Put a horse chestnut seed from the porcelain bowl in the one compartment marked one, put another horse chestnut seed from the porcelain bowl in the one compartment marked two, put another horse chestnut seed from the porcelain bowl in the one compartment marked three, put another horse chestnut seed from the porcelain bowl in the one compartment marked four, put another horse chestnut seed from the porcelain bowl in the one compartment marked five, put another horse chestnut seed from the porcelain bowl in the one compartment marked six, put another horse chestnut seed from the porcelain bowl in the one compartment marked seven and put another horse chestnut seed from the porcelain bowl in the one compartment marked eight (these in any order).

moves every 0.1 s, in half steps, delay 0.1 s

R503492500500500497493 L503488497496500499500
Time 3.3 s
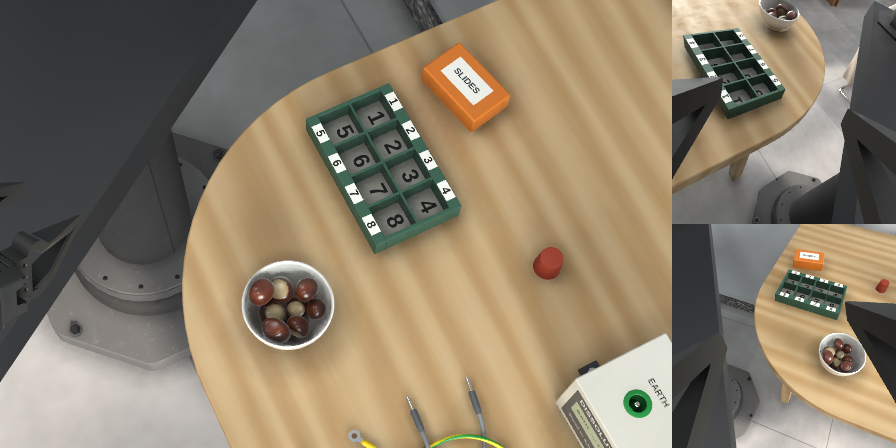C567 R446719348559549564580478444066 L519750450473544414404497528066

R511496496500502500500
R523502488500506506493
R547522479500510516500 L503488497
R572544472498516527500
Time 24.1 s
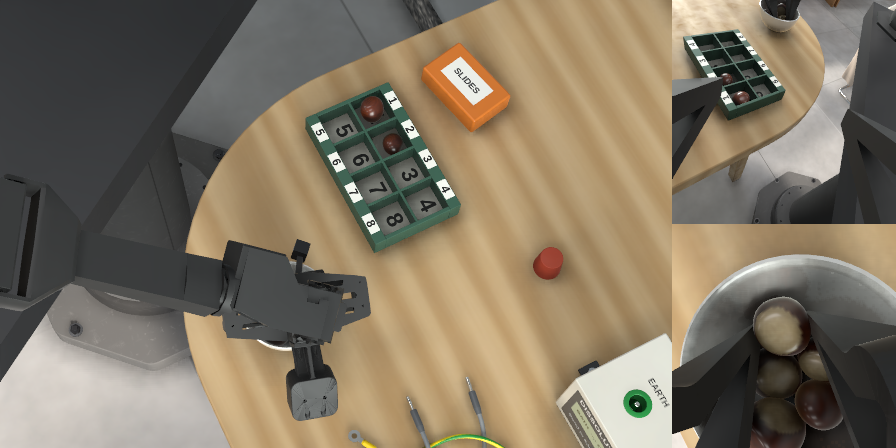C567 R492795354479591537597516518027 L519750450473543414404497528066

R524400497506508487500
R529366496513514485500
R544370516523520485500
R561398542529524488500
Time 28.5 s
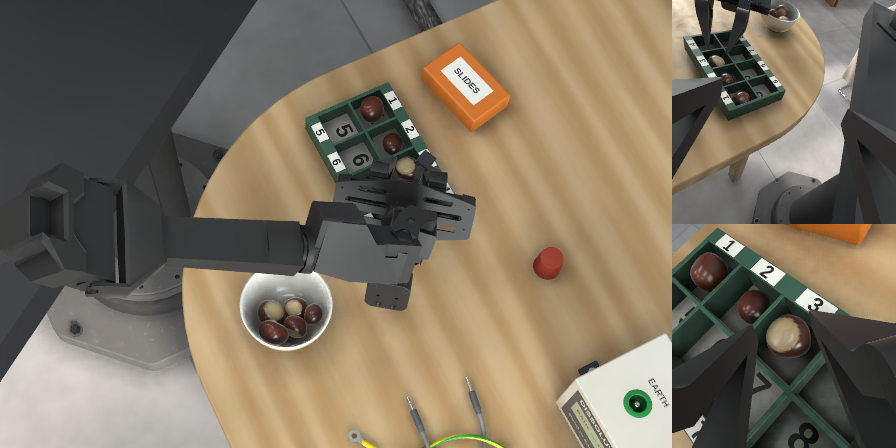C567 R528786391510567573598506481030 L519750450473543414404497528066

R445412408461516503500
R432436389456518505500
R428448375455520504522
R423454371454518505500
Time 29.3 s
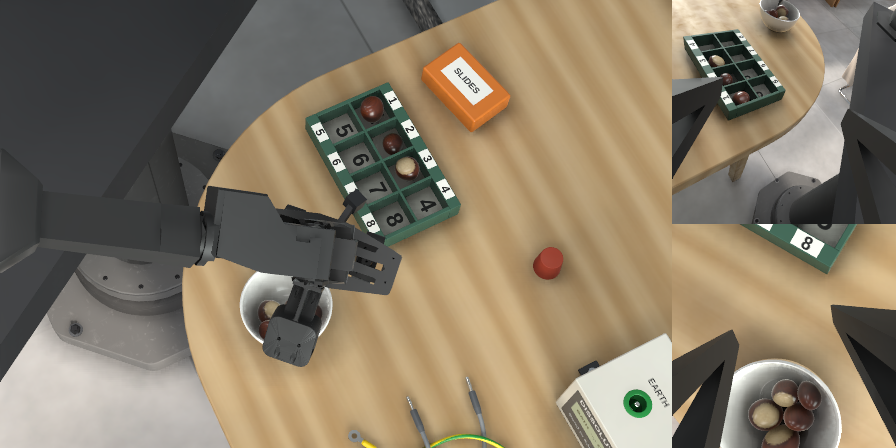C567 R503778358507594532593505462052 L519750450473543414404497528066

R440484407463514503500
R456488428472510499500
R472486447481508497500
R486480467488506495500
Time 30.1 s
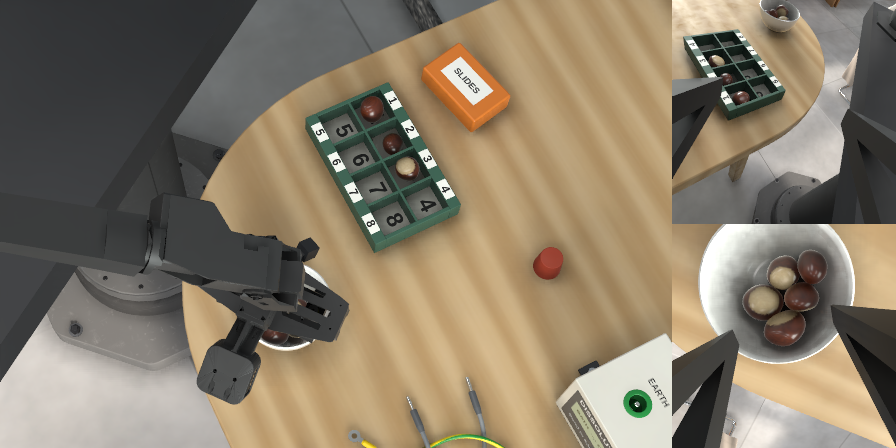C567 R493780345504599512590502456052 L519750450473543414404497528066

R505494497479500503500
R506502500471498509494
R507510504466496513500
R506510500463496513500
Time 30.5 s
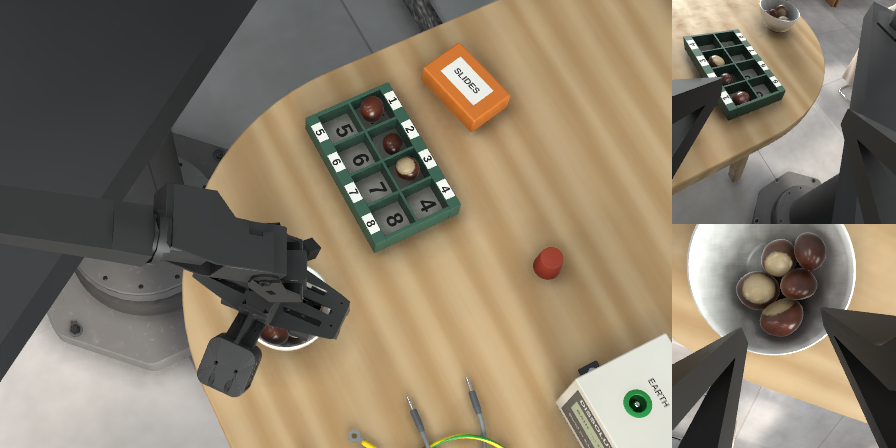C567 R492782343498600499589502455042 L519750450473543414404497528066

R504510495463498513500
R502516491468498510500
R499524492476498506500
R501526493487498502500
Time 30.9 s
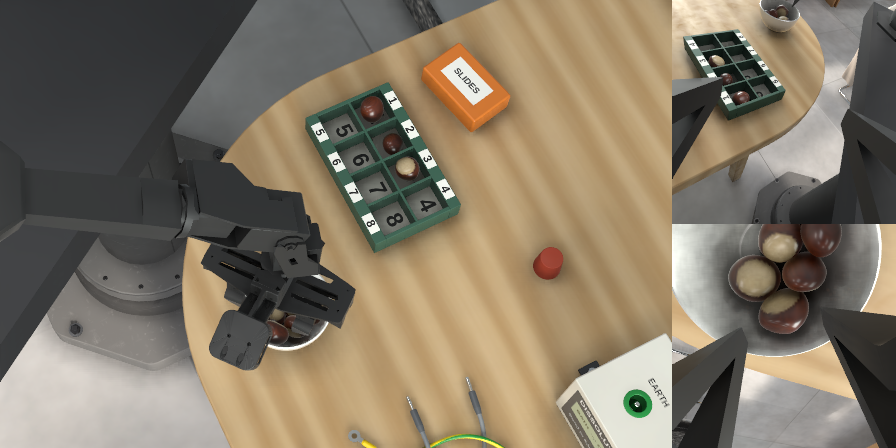C567 R491787342490598482590501456042 L519750450473543414404497528066

R503526497
R503522500
R502516501498500499500
R503506503
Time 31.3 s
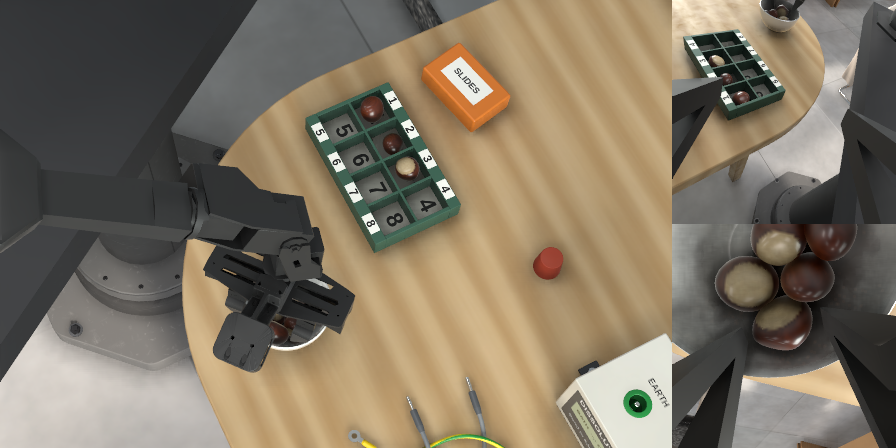C567 R491791341489597479590501456042 L519750450473543414404497528066

R503500503
hold
hold
R503494503500498497493
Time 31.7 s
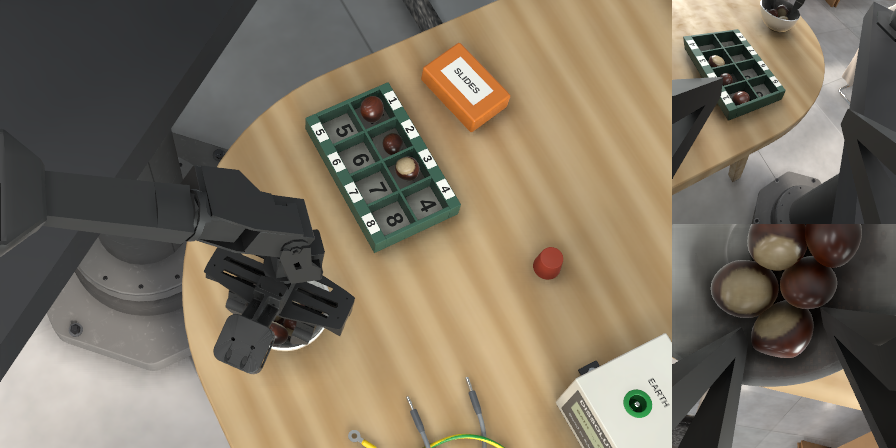C567 R491792341489597479590501456042 L519750450473543414404497528066

hold
R503494503500500497493
hold
R505492504500500497493
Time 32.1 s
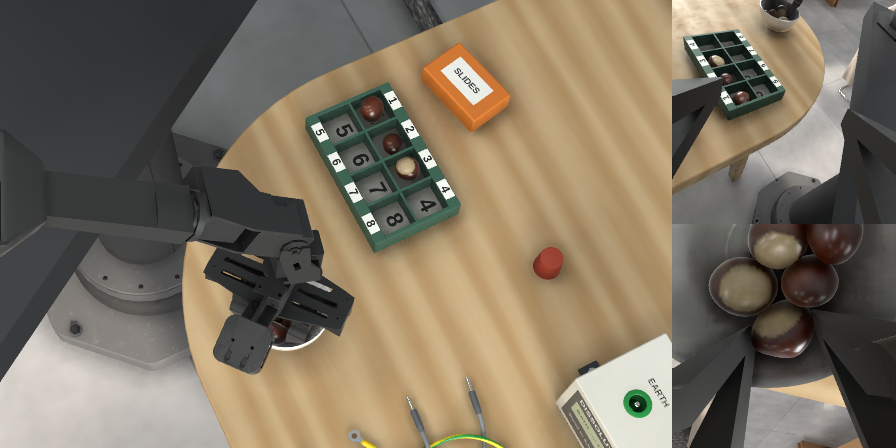C567 R491792341489597479590501456032 L519750450473543414404497528066

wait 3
R512468505500498494500
R518442507502498491500
R519406506510498488500
R522376505520498483500
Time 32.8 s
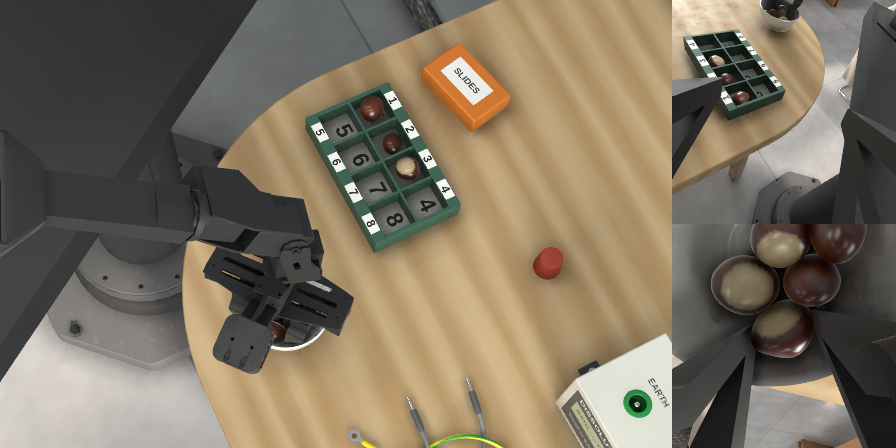C567 R491791341488597479590502456031 L519750450473543414404497528066

R525364508525498480500
R531376513529500478500
R543412529534500479500
R556448548541498480500
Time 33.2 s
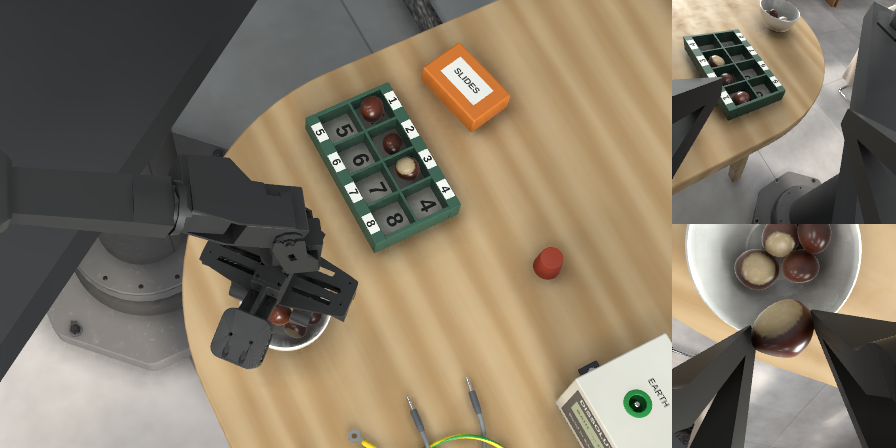C567 R493776344494599492591502458031 L519750450473543414404497528066

R569470561545498478500
R578486566545498478500
R581492569545498478500
R582492570546498477500
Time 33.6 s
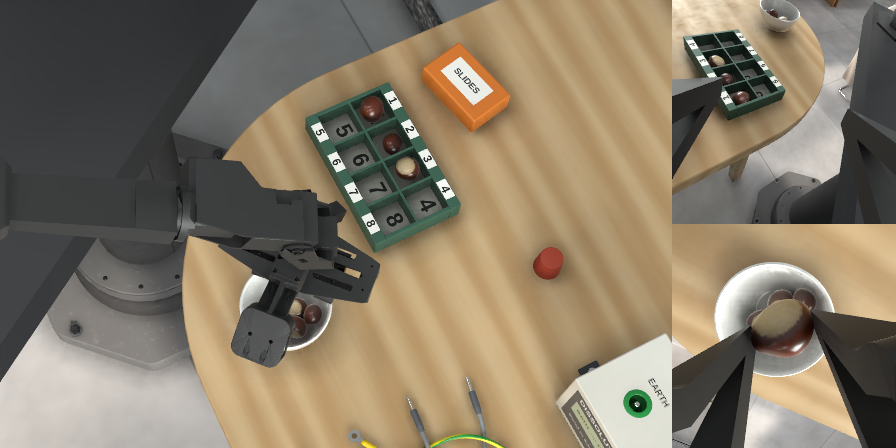C567 R502774353502599515592504460031 L519750450473543414404497528066

R584490571546498477500
R584490571546498477500
R582490570546498477500
R581492569546498477500
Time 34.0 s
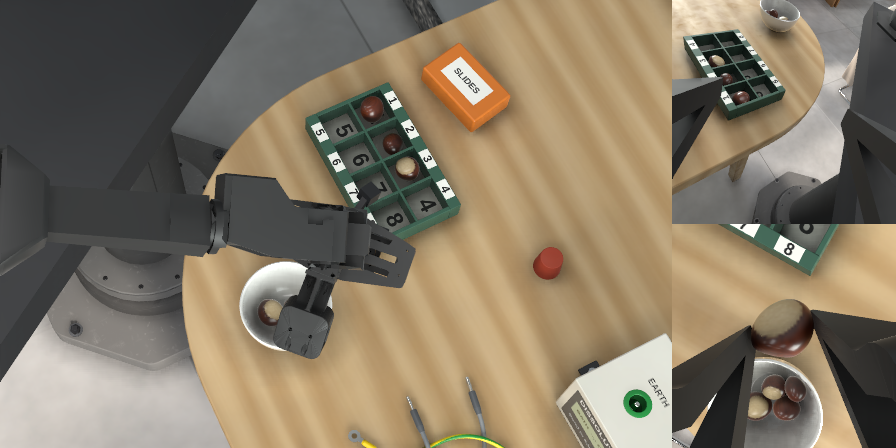C567 R513776365510592538593505464031 L519750450473543414404497528066

R580498563546500477500
R579506562546500477500
R575514557545500478500
R571518553542500478500
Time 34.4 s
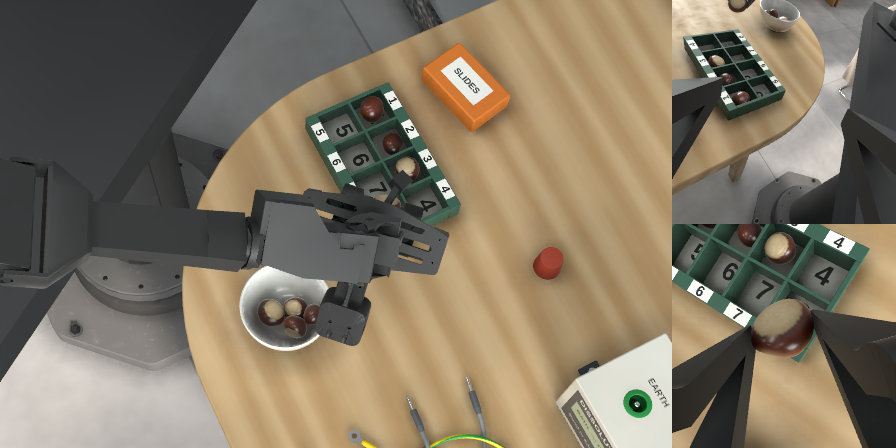C567 R523780376517579559594504467031 L519750450473543414404497528066

R559514542534502482500
R546504529526502485500
hold
R523480507511502491500
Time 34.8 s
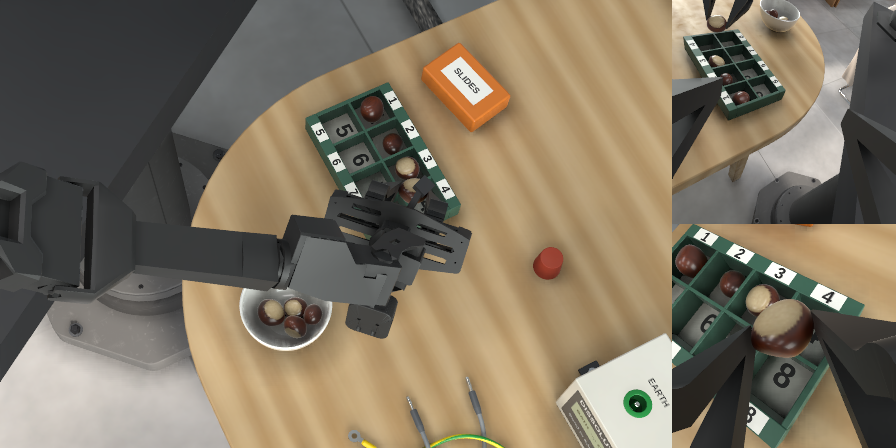C567 R530786382522566572595504468031 L519750450473543414404497528066

hold
hold
R520484501502500491500
R525494505503500490500
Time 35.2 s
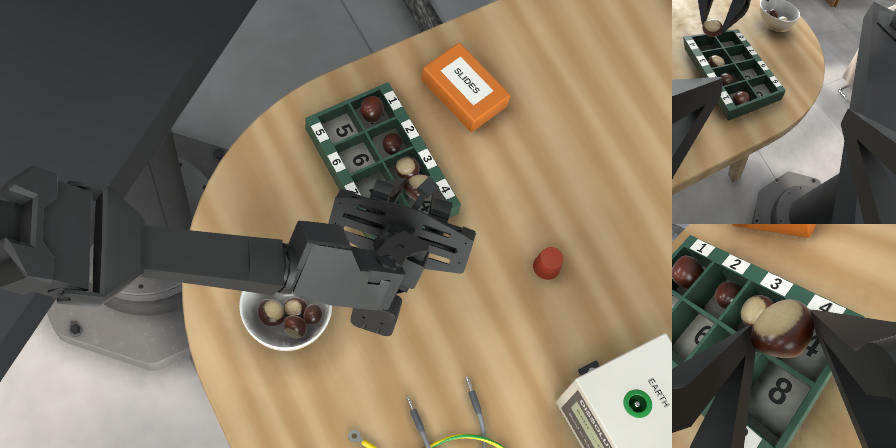C567 R531786383522564573595504468031 L519750450473543414404497528066

R526504509
R522508511501500493500
R518502510501498496500
R512494510500498497500
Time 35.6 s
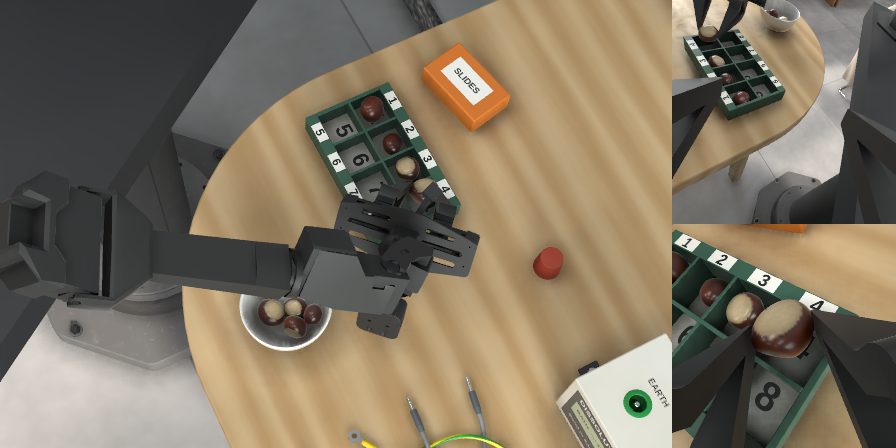C567 R533790384523564574594503467031 L519750450473543414404497528066

R508486509501498498500
hold
hold
R509476508
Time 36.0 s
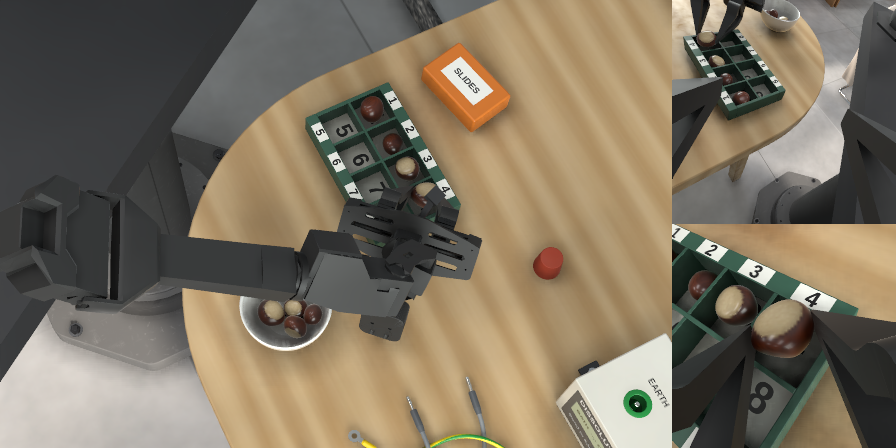C567 R533792384522564574595505468031 L519750450473543414404497528066

hold
hold
R509476508501500496510
R509476508501500496503
hold
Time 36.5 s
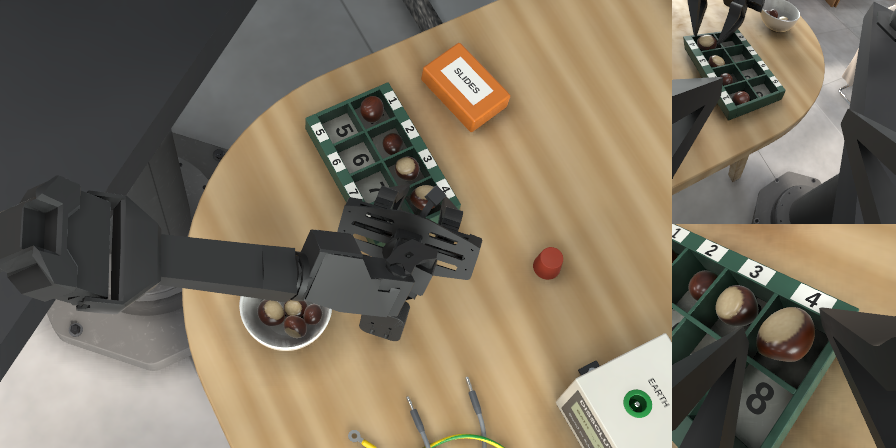C567 R533792384522564574595505468035 L519750450473543414404497528066

hold
hold
hold
hold
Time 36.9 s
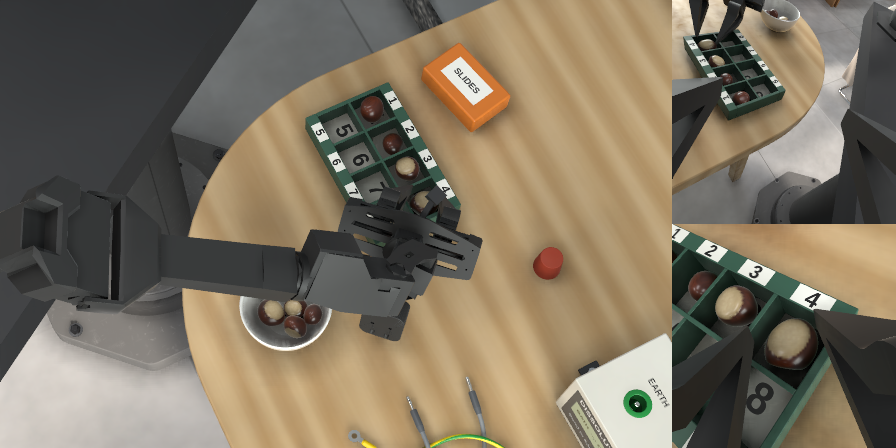C567 R533792384522564574595505468034 L519750450473543414404497528066

R515446507502500491500
R516416503501502490500
R506396487498512493500
R492382467494524498500
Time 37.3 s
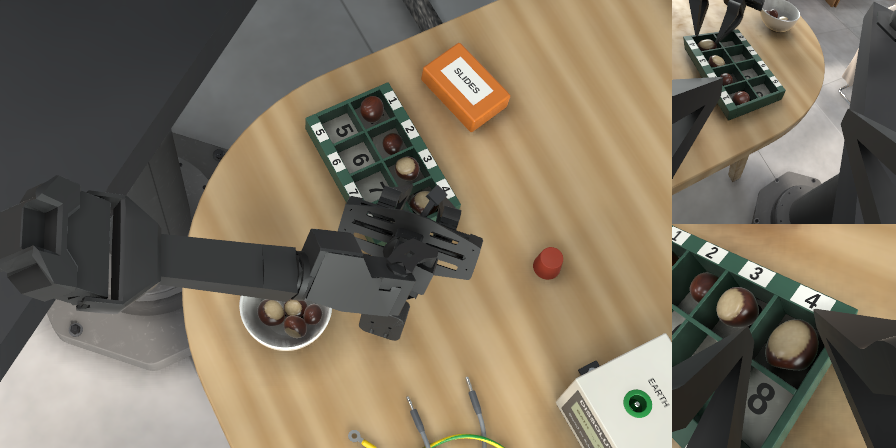C567 R533790383522565573594506466034 L519750450473543414404497528066

R470392446489538501500
R447418426485548505500
R432438413482556506500
R425450409481558507517
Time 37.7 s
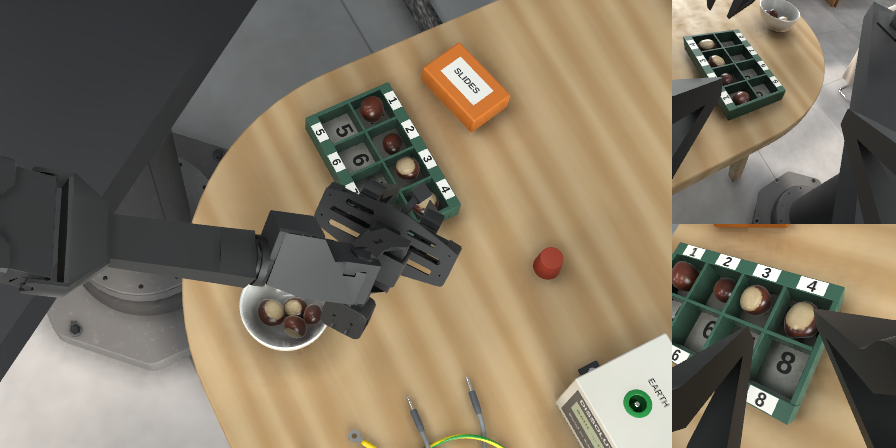C567 R525781375533572562584508446034 L519750450473543414404497528066

R419458410481558507500
R415462412481556507500
R415466412481556507500
R419474413481554507500
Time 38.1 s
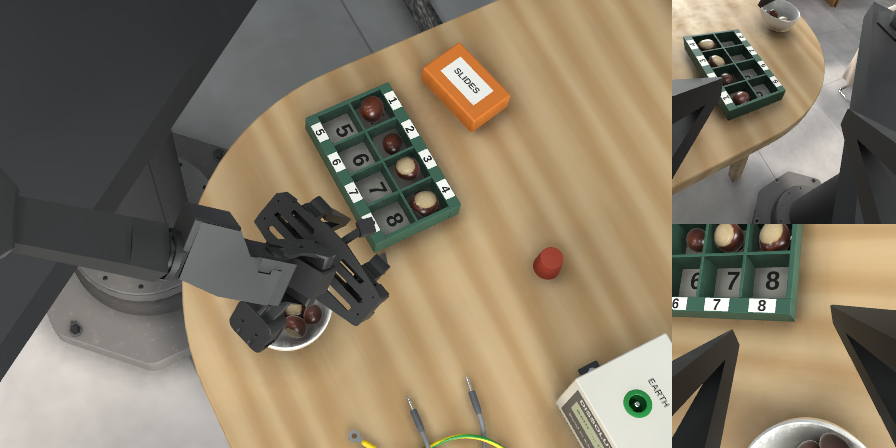C567 R511779362542581541562508422051 L519750450473543414404497528066

R427482419481552507500
R436490427482546506500
R452490443485536503500
R468488457489524498500
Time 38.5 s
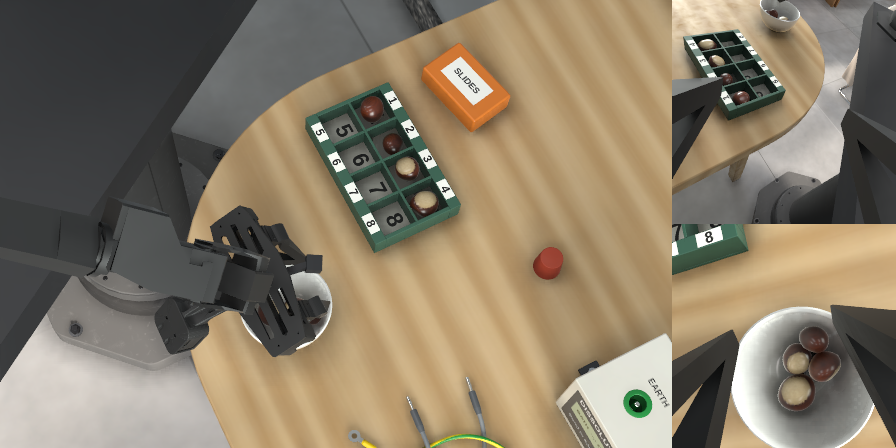C567 R499781351544587522538504407051 L519750450473543414404497528066

R485482474
R496478486495506493500
hold
hold
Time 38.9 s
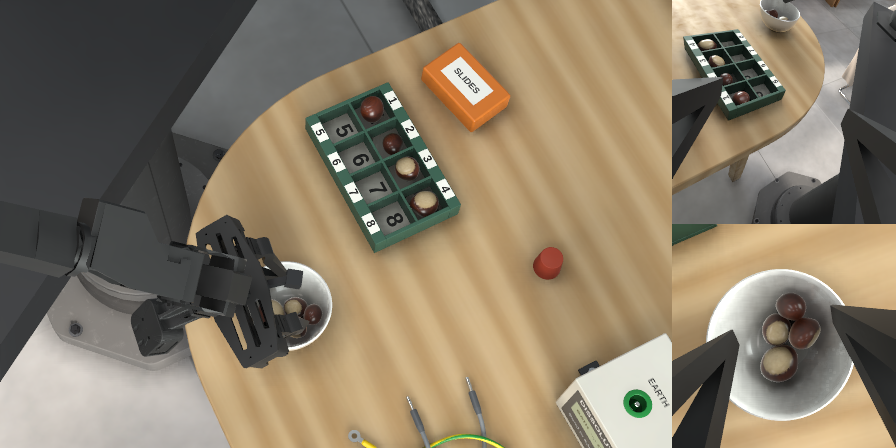C567 R497782348544588516533501406051 L519750450473543414404497528066

R506484502499500507493
R505490507496500520500
R503494508494500532500
R498500509492500538493
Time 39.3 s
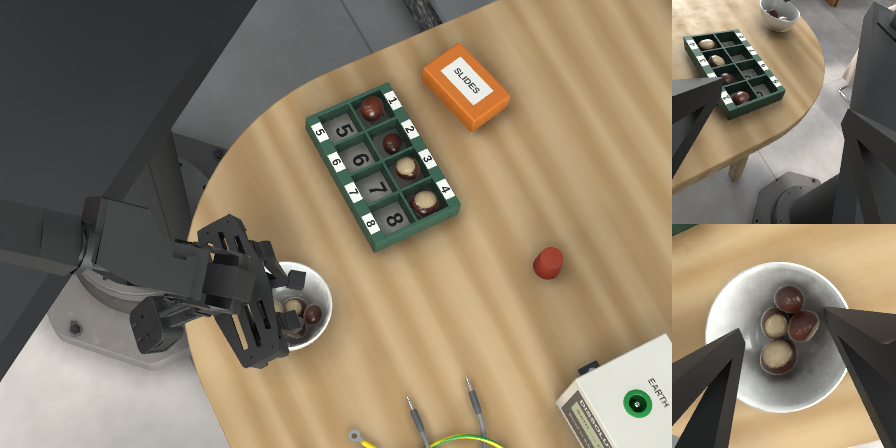C567 R496782348535592515531503405044 L519750450473543414404497528066

R495500506492498540500
R493498505491500542500
R495500503491500542500
R493500505492500543500
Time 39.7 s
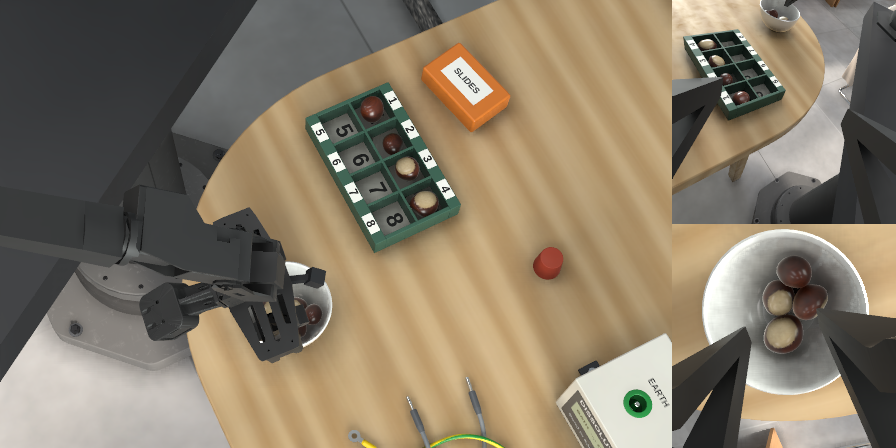C567 R493785348512599510530507405037 L519750450473543414404497528066

R495502506493500542500
R495502509495500540500
R494514508495500530500
R492526509497500519500
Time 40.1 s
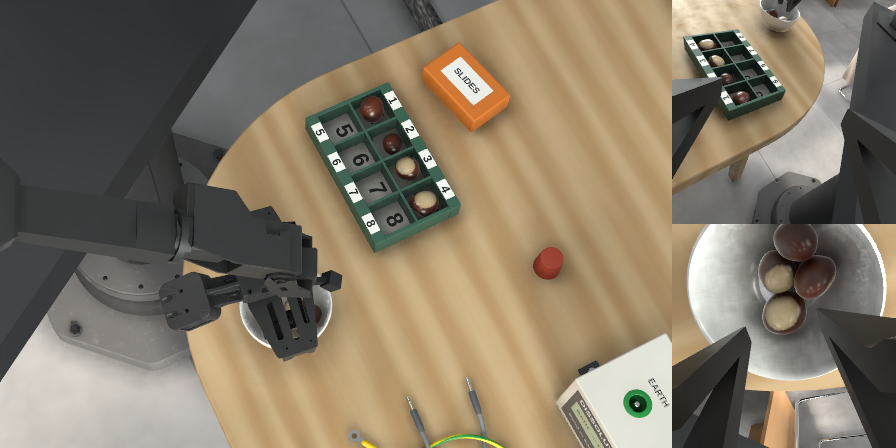C567 R491787348488599507527510404037 L519750450473543414404497528066

R495534509498500509500
R500534506
R503526505
R502520504
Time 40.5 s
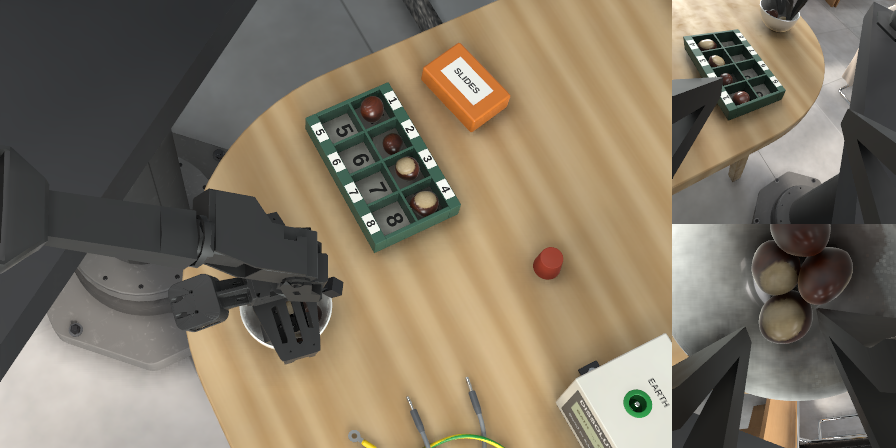C567 R490794348483598507527511404037 L519750450473543414404497528066

hold
hold
hold
hold
